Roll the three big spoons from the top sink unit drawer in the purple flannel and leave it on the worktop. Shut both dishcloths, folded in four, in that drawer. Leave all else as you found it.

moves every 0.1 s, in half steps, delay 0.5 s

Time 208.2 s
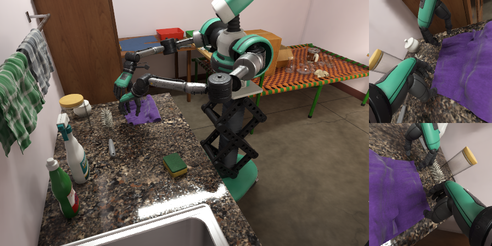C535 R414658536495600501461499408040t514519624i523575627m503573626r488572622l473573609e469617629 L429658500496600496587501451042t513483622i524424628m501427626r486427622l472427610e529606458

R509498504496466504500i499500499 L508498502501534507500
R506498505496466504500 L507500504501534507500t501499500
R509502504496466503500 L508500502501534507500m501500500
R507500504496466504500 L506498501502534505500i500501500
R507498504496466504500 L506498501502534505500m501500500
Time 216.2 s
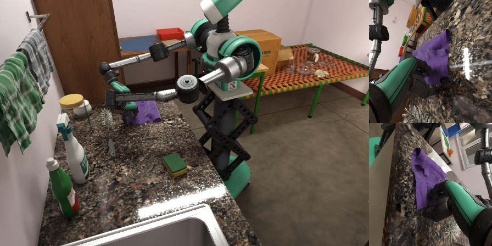C535 R410669534496594465597494475040t515519625i521575625m504574625r487575622l473577609e456615596 L423669501476594525440506421039t515480625i521426625m504426626r487425622l472423609e498615474

Rt501505500i500495500m500495500r500494500l500495500 Lt501495500i500505500m500506500r500505500l500505500
Rt501505500i500495500m500495500r500494500l500495500 Lt501495500i500505500m500506500r500505500l500505500
Rt500505500i500494500m500495500r500494500l500495500 Lt501494500i500505500m500506500r500505500l500505500
Rt500506500i500494500m500495500r500494500l500495500 Lt501494500i500505500m500506500r500505500l500505500
Rt500506500i500494500m500495500r500494500l500495500 Lt501494500i500505500m500506500r500505500l500505500
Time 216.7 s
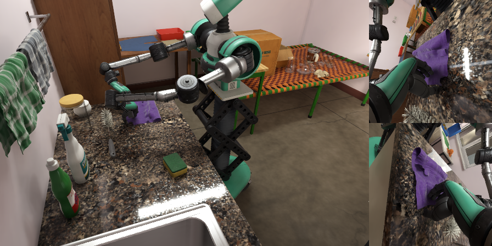C535 R410670534496594465597495475034t514522625i521572625m504570625r487570622l472572609e456615596 L423669501476594525440506420032t514477625i521430625m504430626r487429622l472427609e498615474

Rt500505500i501493500m500494500r500494500l500495500 Lt501494500i500506500m500506500r500505500l500505500
Rt500506500i501493500m500494500r500494499l500495500 Lt501494500i500506500m500506500r500505500l500505500
Rt500506499i500492499m500494499r500494499l500495500 Lt500494500i500506500m500506500r500505500l500505500
Rt500506500i500491499m500494500l500495500 Lt500494500i500507500m500506500r500505500l501505500
Rt500505500i500492499m500495500r500497500l500495500 Lt500494499i500507499m500506499r500505500l501505500
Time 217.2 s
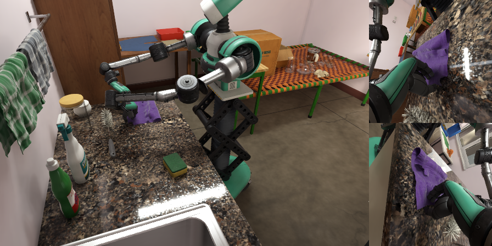C535 R410669534496594465597494475020t515528625i520565626m504563626r487561622l472565609e456615596 L423669501476594525440506421018t514471625i521438626m504438626r487437622l472435609e498615474

Rt500504500i500493499m500495500r500496500l501495500 L498504499t500494499i500508498m500506499r500505500l500505500
Rt500505500i500493499m500495500r500495500l501495500 Lt500494500i500507498r500505500l500505500
Rt500506500i500494499m500496500l501495500 L498502499r500505500l500505500
Rt500506500i500494499l500496500 Lt500494500r500504500l500504500
Rt500506499i500497499m500499499 Lt501490497i499505498m500503499r500503500
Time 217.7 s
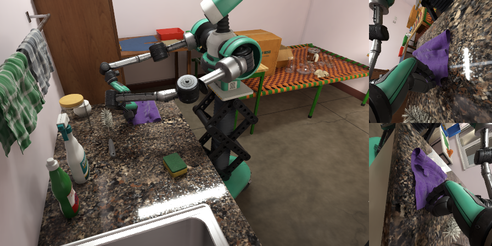C535 R410669534497594465597494475003t515537624i521557626m504554625r487552621l472557609e456615596 L423669502476594526440507421002t515463625i521444626m504448626r487444622l472443609e498615474

Rt502517493i499490496m500494497 Lt502476490i498513495m501507497
Rt504534485i497482492m501490495 Lt505462480i497522489m501511494
Rt506543477i497476488m501487493 Lt506459477i496525487m502512493
Lt506461478
hold
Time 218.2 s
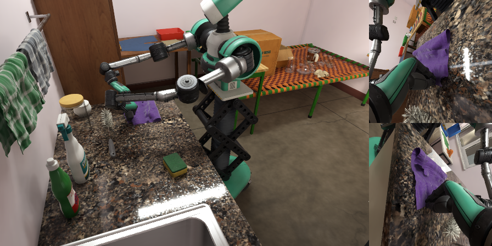C535 R410669534497594465597494475000t515541626i521551626m504549626r487547621l473550609e456615595 L423669502476594526440507421000t515459626i522449626m504452626r487451622l472450609e498615475

Lt506464479
L501502498
hold
hold
hold
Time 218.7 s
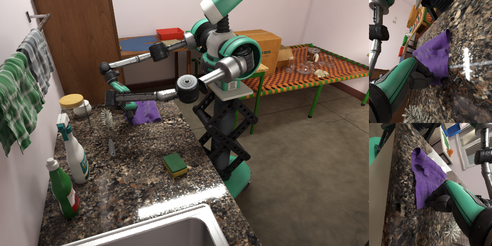C535 R410670534496594465597494475000t514545625i522548625m505548626r487547621l472549609e456615596 L423669502476594526440507421000t514452624i522449626m504453626r487453622l472451609e498615475

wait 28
R503494499 L501494498
R506486501 L504488500
R508482502 L506484501
R510482503 L508484502
R510482503 L508482502
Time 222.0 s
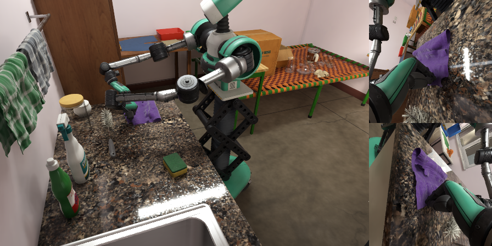C535 R410669534496594465597494475000t513547624i521549625m504548626r487547621l472549609e456615596 L423669502476594526440506421000t513449623i522450626m503453625r487453622l472451609e498615474

R509482504t502498500i499500500m500502499r500504500l500502500 L506484501t502507502i498499500m501496500r500496500l500497500
R509482504t501496500i500502501m499503500l500504500 L505484498t501508501i499499500l500496500
R508484502t500496499i501501500 L506484501t500508500
R504488500 Lt500504499i500504499
Rt501502499i501500500 Lt500501499i500505499m500499501
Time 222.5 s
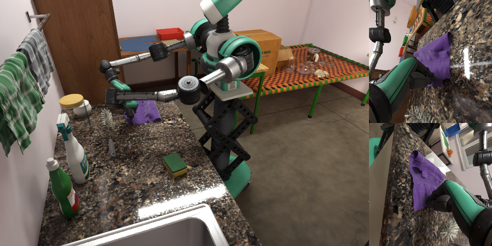C535 R411667534496594466597495475000t513547624i522549625m504548626r487547621l472549609e455616600 L424666502476594526440506421000t513449623i523450626m503453625r487453622l472451609e499615472

Rm500499499 Lt499501500i500504499m499498501
Rt501505499i500501500 Li500503499
Rt501503499i500501500 Lt499501500
Lt499502500i500502499m499497501
R502500501 Li500501500
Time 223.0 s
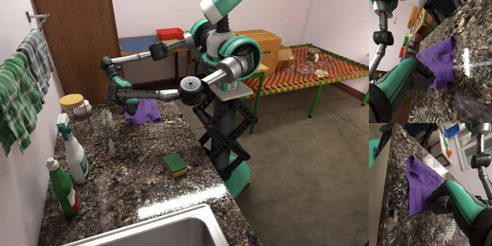C535 R413662535496594465597495475000t513541624i522549625m503551626r487550621l472552609e455617604 L426662502476594526440506421000t514453622i522447626m504452624r487449622l472447609e501614469

hold
Rt501504499m501499500 Lt499501500
hold
hold
Li500499500
Rt501503499 Lt499501500i500499500m499498501
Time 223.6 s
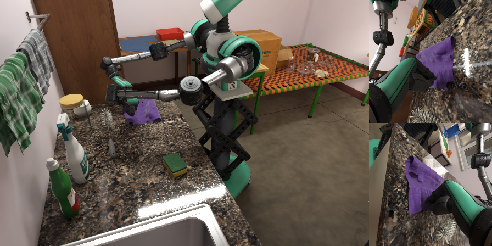C535 R413662535496594465597495475000t513541624i522548625m503551626r487551621l472553609e455617604 L426662502476594526440506421000t514454622i523449626m503453624r487449622l472447609e501614469

hold
hold
hold
hold
Lm501500500
hold
Li501498501
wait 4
Lm500501500
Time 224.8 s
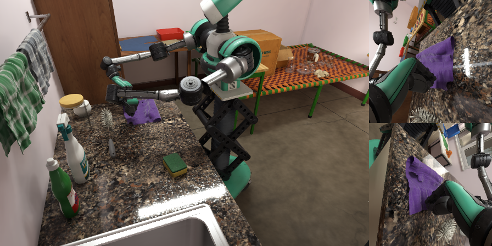C535 R413662535496594465597495475000t513541624i522548625m504551626r487551621l472553609e455617604 L426662502476594526440506421000t512456622i523451625m502449626r487449622l472447609e501614469

Li499501500
Lt499499500
hold
Lm501501499
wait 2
Li500501500
hold
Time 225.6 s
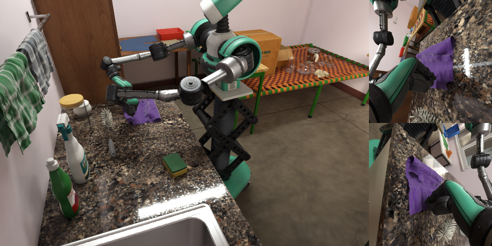C535 R413662535496594465597495475000t513541624i522548625m504551626r487551621l472553609e455617604 L426662502476594526440506421000t513456622i523449626m503449626r487449622l472447609e501614469

hold
hold
Li499501500
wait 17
Ri501503501 Li500501499
hold
hold
hold
Rt501503499i500501500
hold
hold
Rt501504499
R500498500t501502499i501504501m500500499r500502501l500501500 L501498498498498499500t499500499i501497501m499500500r500499500l500499500
R500496500t501495500i501510502m500507500r500508501l499507501 L500498496496494498500t499508500i502492502m499494500r500493500l499493500
R500494500t501486500i501518502m499518502r500511500l499513501 L499500493495490497500t499517501i501484502m499487501r500486501l500489500
R500494500t501482500i500519501m500513500r501514500l501513500 L500500491495490497500t499519501i501483502m500484501r501489500l500486500
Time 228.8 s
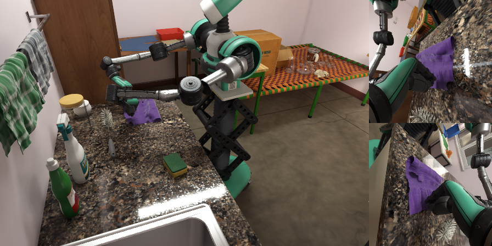C535 R413662535496594465597495475000t513541624i522549625m504551626r487551621l472553609e455617604 L426662502476594526440506421000t512456622i522451625m503449626r487449622l472447609e501614469

R497496501t501486500i500516500m500512499r501509499l501509499 L500500491496490496500t501513501i500485501m501488500r501491499
R497496501501500498500i499508498r500509500l501507499 L500500491496488496500i499491499r500494499l501493500
R500494500t500498500i499503499l500506500 L500500491495488497500i498497498
R501494498l500504500 L500500491495490497500t502500501
R500494500t501501501i499500500 L500500491496490496500
L500500491496490496500t502499501
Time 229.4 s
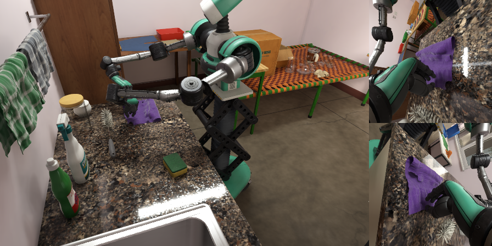C535 R413661535496594465597495475017t514530624i523562627m504564627r487561622l472564610e454617604 L425662500477595521444505417016t511470623i523439627m502438626r487438622l472437609e502614468

R499496502 L500500491495488497500t501499500i500501500
R500494500 L499500493495488497500
R500494500 L500500491496490496500t501499500i499501500m501501499
R500494500 L500500491496490496500
L501500494496492498500
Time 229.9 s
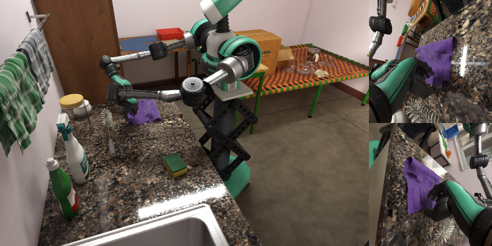C535 R413660535497594466597494475031t514523624i522570626m504569625r487570622l472572609e454616603 L425663498478596515453503412029t513476624i522432626m503432626r487432621l473430609e503614466

L501500498498496499500
L500500500
hold
hold
L501508498
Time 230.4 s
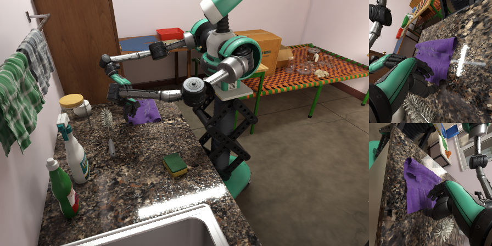C535 R413659535497594466597494475030t515524625i521569626m504569625r487570622l472572609e454615603 L425663495481598508462500407026t515474624i521433626m504433625r487432621l473430609e504614465

L500518496
L500524496
L499522497
L499512497499500502500
hold
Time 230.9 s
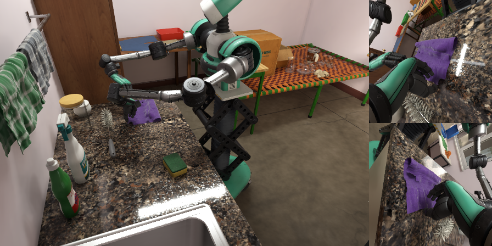C535 R412659535497594466597494475030t515524625i521569626m504569625r487570622l472572609e454615603 L425663495481598507464500407026t515474624i521433626m504433625r487432621l473430609e504614465

hold
hold
hold
L500500500
L500502500
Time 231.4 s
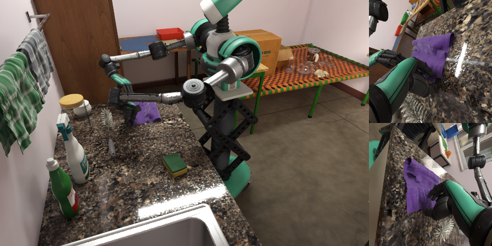C535 R412659535497594466597494475030t515524625i521569626m504569625r487570622l472572609e454615603 L425668494480598507464500407026t515474624i521433626m504433625r487432621l473430609e504616465

hold
L499502502
L499502502
hold
L500502500
hold
L502502501
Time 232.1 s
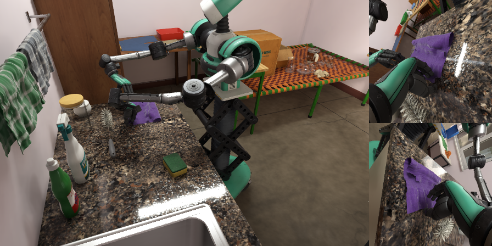C535 R412659535497594466597494475030t515524625i521569626m504569625r487570622l472572609e454615603 L425668494480598507464499407026t515474624i521433626m504433625r487432621l473430609e504616465

hold
hold
Li501499500
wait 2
Lt500496500i500504500m500504500r500505500l500505500
hold
Lt500496500m500504500r500505500l500505500
L499502497500500500500t500496500i500505500m500504500r500505500l500505500
Li500505500m500504500r500505500l500506500
Lt500497500i500505500m500504500r500505500
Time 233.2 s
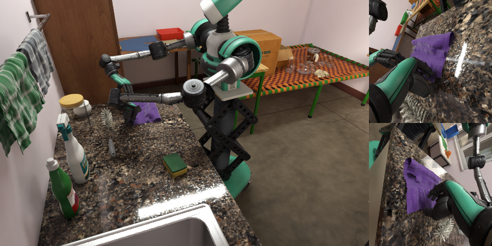C535 R412659535497594466597494475030t515524625i521569626m504569625r487570622l472572609e454615603 L425669494480598507464500407026t515474624i521433625m504433625r487432621l473430609e504616466

Lt500496500i500506499m500504500r500505500l500506500
Li500506499m500504500r500505500l500506500
Lt500496500i500506500m500504500r500505500l500506500
Lt500496500m500504500r500505500l500506500
Lt500496500i500505500m500504500r500505500l500506500
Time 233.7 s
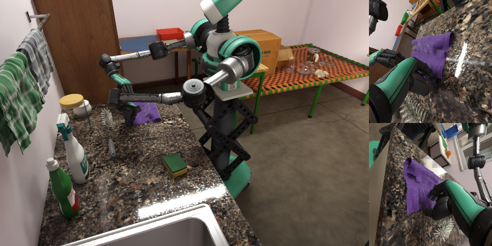C535 R413659535497594466597494475030t515524625i521569626m504569625r487570622l472572609e454615603 L425669494480598508464500407015t515468624i521438626m504439625r487440622l472438609e504616466

Lt500496500i500507499m500504500r500505500
R498500499 L501502498t500496500m500504500r500505500
Lt500496500i500506499m500505500
Lt500495500i500505499m500505500
Lt500494500
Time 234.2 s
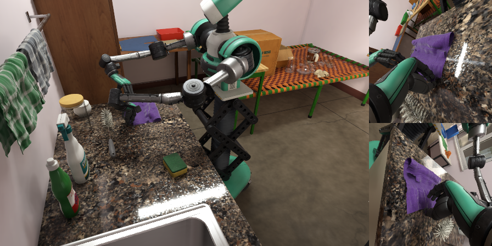C535 R413659535497594466597494475030t515524625i521569626m504569625r487570622l472572609e454615603 L425669494480598508464500407004t515463624i521444626m504445625r487447622l472447610e504616466

L500500500t500494500
Lt501491498i499504499m500502499
Lt502479491i498511495m500506497
L499502502t503476490i498513494m501507496
Lt503478492i499513495
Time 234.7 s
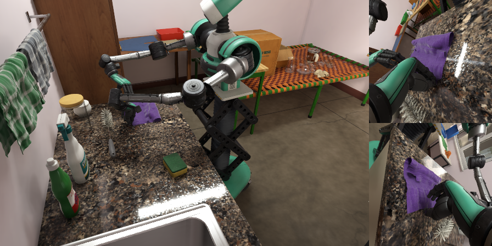C535 R412659535497594466597494475030t515524625i521569626m504569625r487570622l472572609e454615603 L425669494480598507464500407000t515460625i521449626m504451625r487453622l472451610e504616466

L500500500
Lt504475490i499515494m500508496
L501502498t504472487i496516492m500509495
L500502500t503476490i496514494m500508496
Lt504478491i498512494m501507496
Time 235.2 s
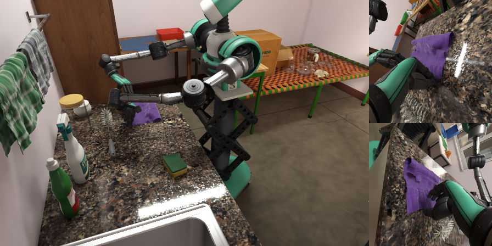C535 R412659535497594466597494475030t515524625i521569626m504569625r487570622l472572609e454615603 L425669494480598507464500407000t513457625i520450625m503452626r487453622l472451610e504616466

Lt504475489i498515493m501509495
Lt505472488i500517493
Lt505479492i501512495m500507496
Lt505477491i499512495m499508496
L503496499t505475490i499513495
